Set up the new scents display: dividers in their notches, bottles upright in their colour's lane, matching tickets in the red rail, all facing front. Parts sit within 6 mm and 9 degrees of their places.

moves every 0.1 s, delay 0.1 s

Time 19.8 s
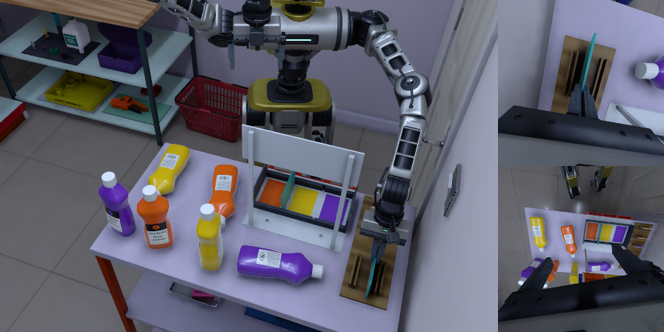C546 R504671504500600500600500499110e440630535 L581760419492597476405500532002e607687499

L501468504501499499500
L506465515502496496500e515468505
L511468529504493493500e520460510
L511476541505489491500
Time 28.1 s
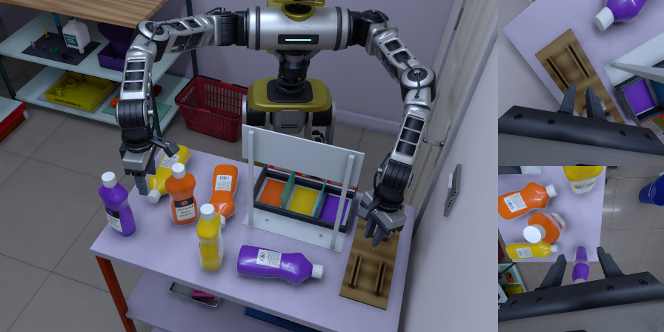C546 R438714443500600500486500401058e436660515 L578750427491599489457506590019e608682499

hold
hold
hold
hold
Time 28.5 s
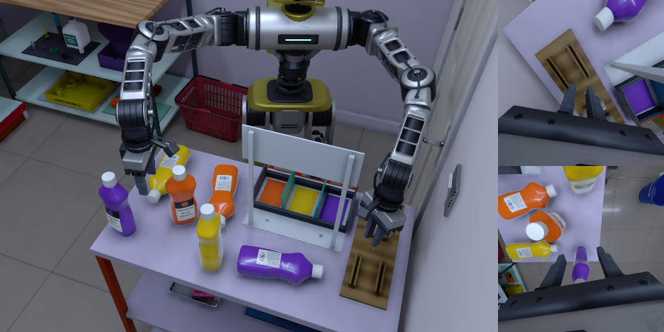C546 R438714443500600500486500401058e436660515 L578750427491599489457506590019e608682499

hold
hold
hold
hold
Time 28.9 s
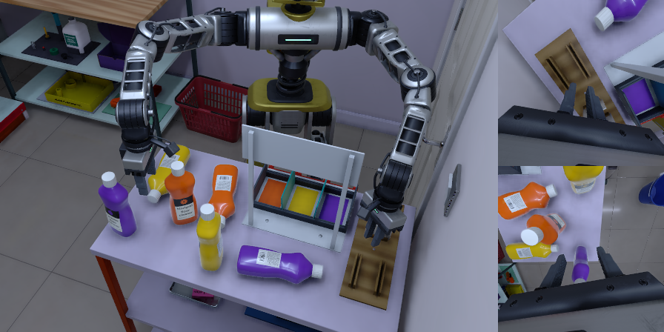C546 R438714443500600500486500401058e436660515 L578750427491599489457506590019e608682499

R503497504500502500500
R507493510500504500500
R513487519500508500500
R518482527500511500500e481492522
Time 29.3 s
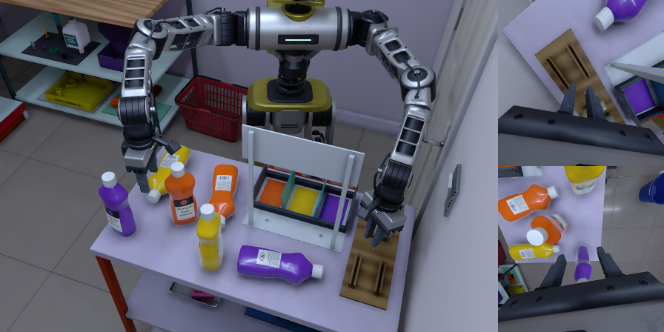C546 R439713445500600500483500401058e434658517 L578750427491599489457506590019e608682499

R522483533500512500500e480493524
R524488535500512500500
R522502531500510499500
R517515524500507499500
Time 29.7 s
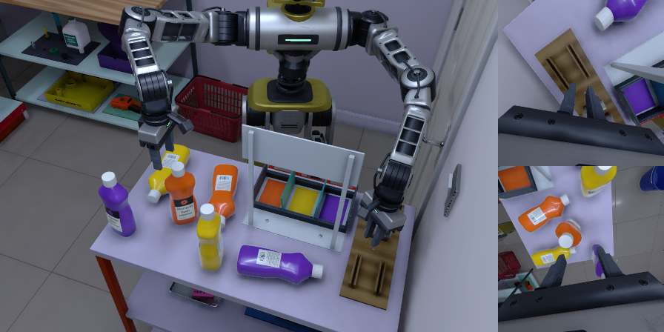C546 R448706458499600500467500406058e426655527 L578750427491599489457506590019e608682499

R509520513500504499500
R503517504
R501511500
R500505500
